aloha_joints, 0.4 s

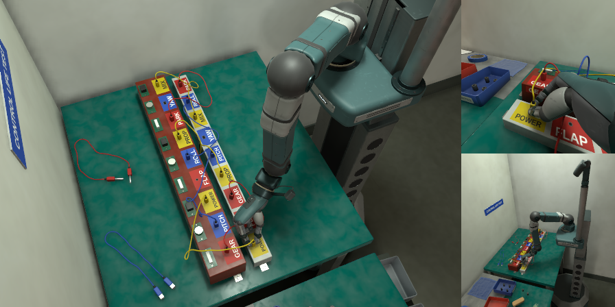R joints -35 67 120 -60 48, 449 315 57, 7 59 -80, 100 -3 6, 0, tips 15 35 125, 16 55 126, 6 45 63. Torso joints 783. Base. Camera 689 729 1226, -21 -51 -83, -92 38 0
[-0.610, 1.172, 2.093, -1.046, 0.838, 0.00, 0.015, 0.035, 0.125, 0.016, 0.055, 0.126, 0.006, 0.045, 0.063, 0.783, 0.000, 0.000, 0.000]

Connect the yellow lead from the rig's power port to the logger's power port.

[-0.613, 1.186, 2.089, -1.053, 0.839, 0.00, 0.018, 0.063, 0.113, 0.022, 0.029, 0.113, 0.006, 0.045, 0.064, 0.782, 0.000, 0.000, 0.000]
